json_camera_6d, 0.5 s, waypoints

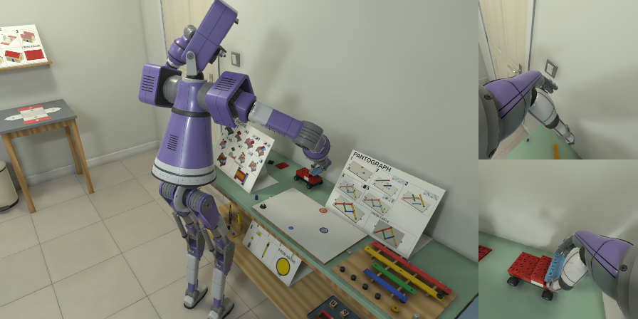R 392 54 1736, -20 66 72, 84 -27 48, 58, tips 15 10 124, 24 83 125, 7 83 125, -10 43 55. L -84 -583 1877, 77 57 30, 3 43 -90, 96, tips 15 12 123, 21 -106 124, 4 -106 125, -13 -107 122. Base. Camera 981, -1 -87 -48
{"right": {"position": [0.392, 0.054, 1.736], "rotation": [-0.513, -0.698, 0.499, 0.835, -0.273, 0.477], "gripper": 0.058, "thumb": [0.015, 0.010, 0.124], "index": [0.024, 0.083, 0.125], "middle": [0.007, 0.083, 0.125], "ring": [-0.010, 0.043, 0.055]}, "left": {"position": [-0.084, -0.583, 1.877], "rotation": [0.643, -0.698, -0.316, 0.027, 0.433, -0.901], "gripper": 0.096, "thumb": [0.015, 0.012, 0.123], "index": [0.021, -0.106, 0.124], "middle": [0.004, -0.106, 0.125], "ring": [-0.013, -0.107, 0.122]}, "base": [0.000, 0.000, 0.000]}

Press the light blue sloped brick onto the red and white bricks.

{"right": {"position": [0.394, 0.075, 1.749], "rotation": [-0.513, -0.698, 0.499, 0.835, -0.272, 0.478], "gripper": 0.043, "thumb": [0.017, 0.038, 0.120], "index": [0.023, 0.070, 0.124], "middle": [0.006, 0.069, 0.123], "ring": [-0.010, 0.043, 0.055]}, "left": {"position": [-0.084, -0.583, 1.876], "rotation": [0.641, -0.702, -0.311, 0.032, 0.429, -0.903], "gripper": 0.096, "thumb": [0.015, 0.012, 0.123], "index": [0.021, -0.106, 0.124], "middle": [0.004, -0.106, 0.125], "ring": [-0.013, -0.107, 0.122]}, "base": [0.000, -0.001, 0.000]}
